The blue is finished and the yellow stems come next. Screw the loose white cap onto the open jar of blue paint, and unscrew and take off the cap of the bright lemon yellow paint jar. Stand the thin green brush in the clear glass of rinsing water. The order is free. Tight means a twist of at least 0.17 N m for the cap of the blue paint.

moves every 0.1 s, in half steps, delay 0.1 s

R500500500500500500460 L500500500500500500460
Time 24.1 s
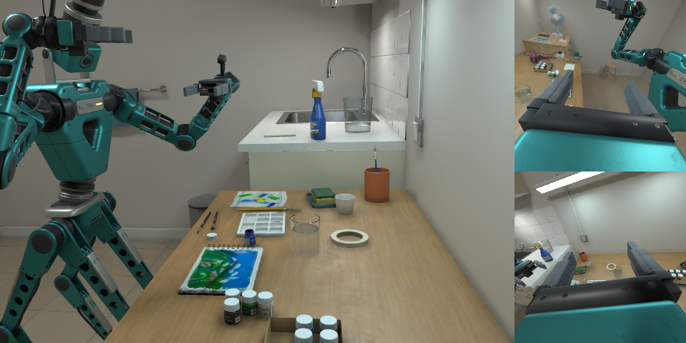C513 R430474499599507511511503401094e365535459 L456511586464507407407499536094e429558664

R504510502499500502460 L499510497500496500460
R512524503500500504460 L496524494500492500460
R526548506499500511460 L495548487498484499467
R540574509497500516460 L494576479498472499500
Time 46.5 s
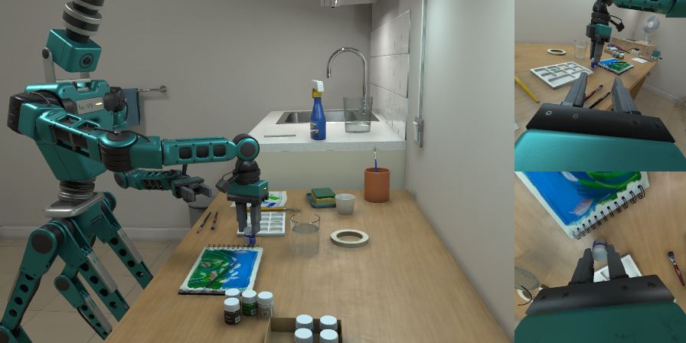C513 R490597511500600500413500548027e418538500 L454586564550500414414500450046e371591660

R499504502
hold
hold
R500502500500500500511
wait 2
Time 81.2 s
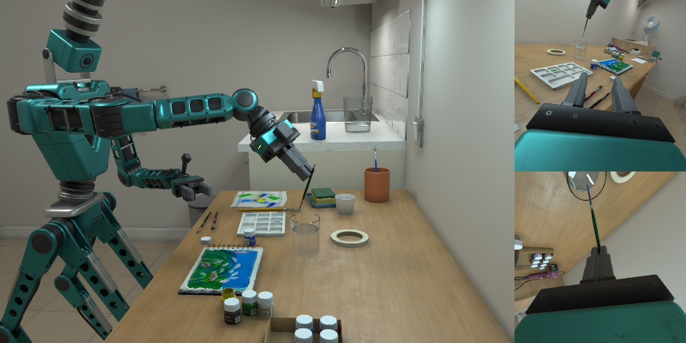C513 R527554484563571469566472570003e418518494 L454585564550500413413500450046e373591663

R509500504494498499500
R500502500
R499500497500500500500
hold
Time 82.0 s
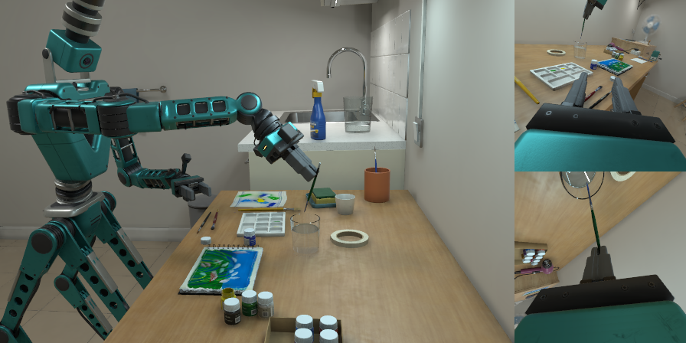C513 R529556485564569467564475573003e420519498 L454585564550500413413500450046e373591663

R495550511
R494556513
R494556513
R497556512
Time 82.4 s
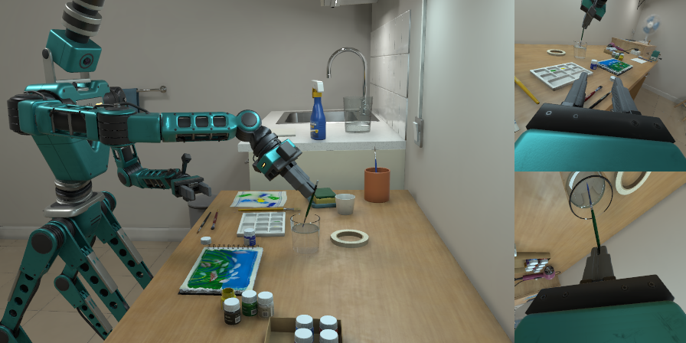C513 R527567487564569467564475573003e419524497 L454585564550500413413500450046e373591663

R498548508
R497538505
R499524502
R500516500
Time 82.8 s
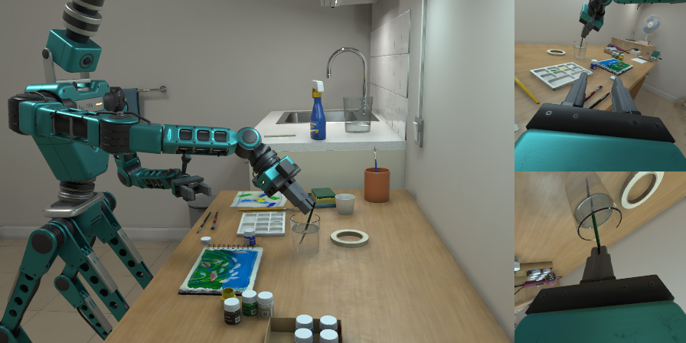C513 R527577489564569467564475573003e419529498 L454585564550500413413500450046e373591663

R500508500
hold
hold
R500500500500500500537
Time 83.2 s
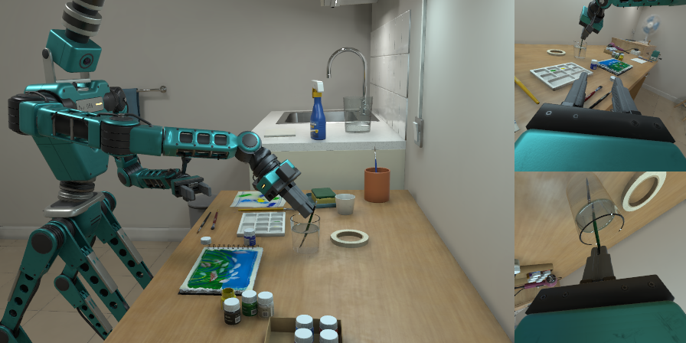C513 R527579489564569467564475573003e419530499 L454585564550500413413500450046e373591663

hold
hold
hold
hold
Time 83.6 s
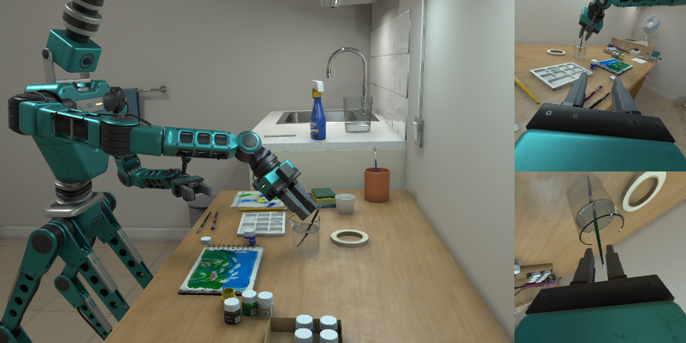C513 R527579489564569467564475573028e419530499 L454585564550500413413500450046e373591663

hold
R498498499
R497494501
R494486504
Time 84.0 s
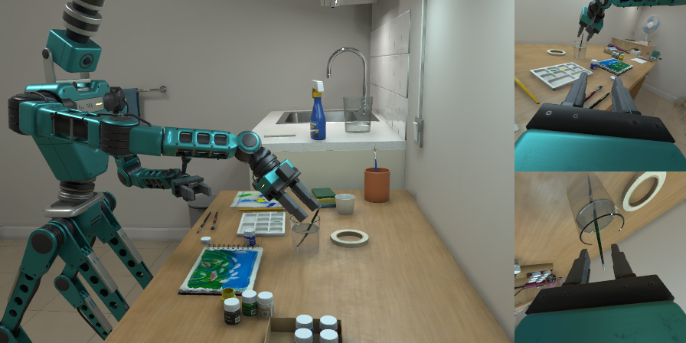C513 R527578489564569467564475573040e419530499 L454585564550500413413500450046e373591663

R490476506
R485466508
R475462510
R465462512
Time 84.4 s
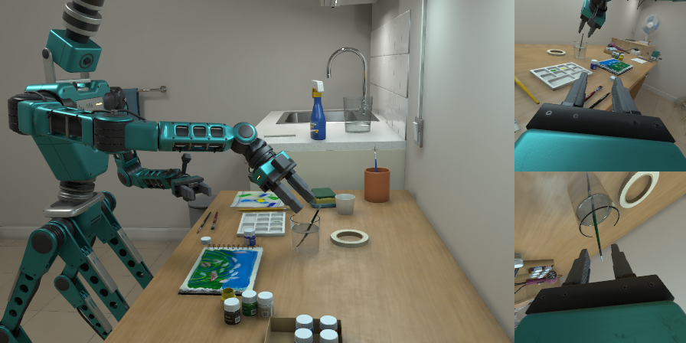C513 R524572490564569467564475573040e417527494 L454585564550500413413500450046e373591663

R451470514
R437480516
R429486517
R430492515
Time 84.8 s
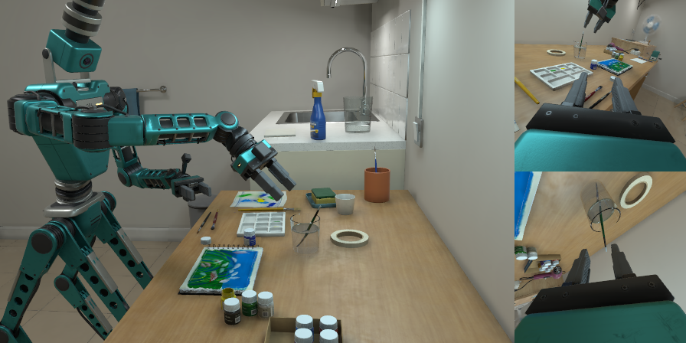C513 R512566494565569467564475573040e410523484 L454585564550500413413500450046e373591663

R447496512
R468498506
R485500504
hold
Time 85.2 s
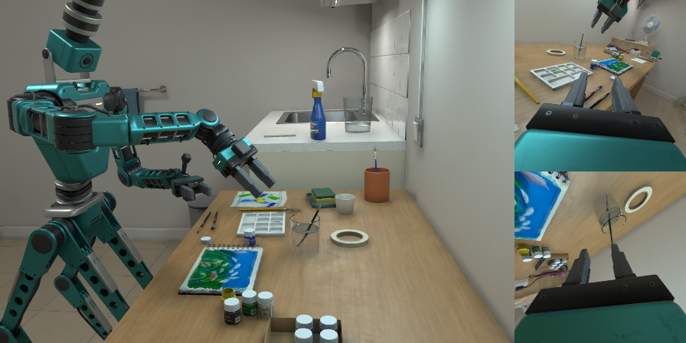C513 R502565496565569467564475573040e403523476 L454585564550500413413500450046e373591663

hold
hold
hold
hold
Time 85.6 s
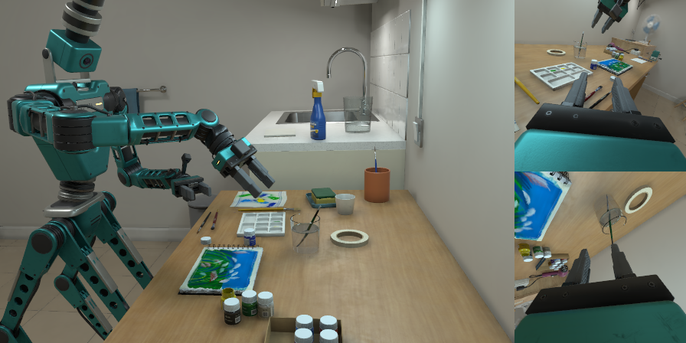C513 R501565496564569467564475573040e403523476 L454585564550500413413500450046e373591663

hold
hold
hold
hold
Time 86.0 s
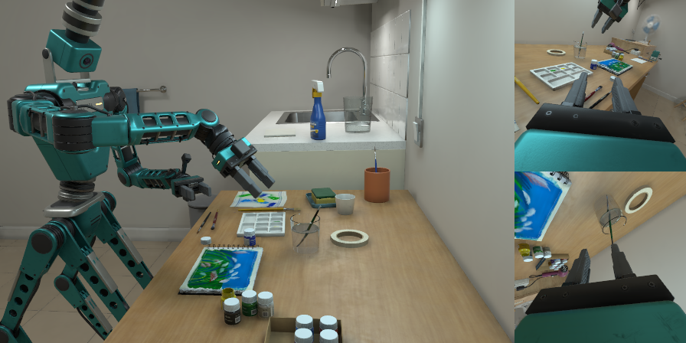C513 R501565496564569467564475573040e403523476 L454585564550500413413500450046e373591663

hold
hold
hold
hold
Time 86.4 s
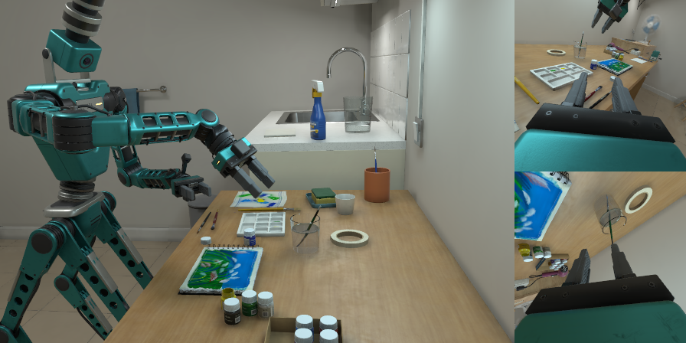C513 R501565496564569467564475573040e403523476 L454585564550500413413500450046e373591663

hold
hold
hold
hold
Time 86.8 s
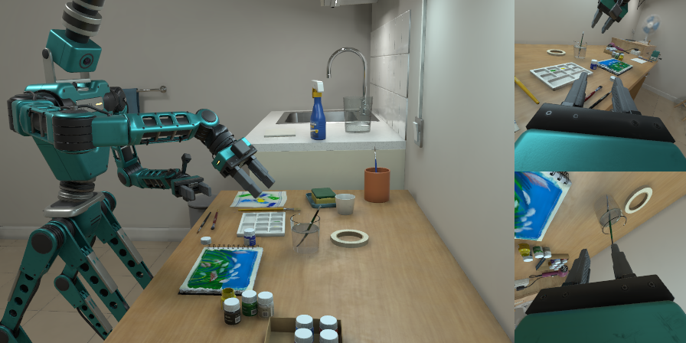C513 R501565496564569467564475573040e403523476 L454585564550500413413500450046e373591663

done
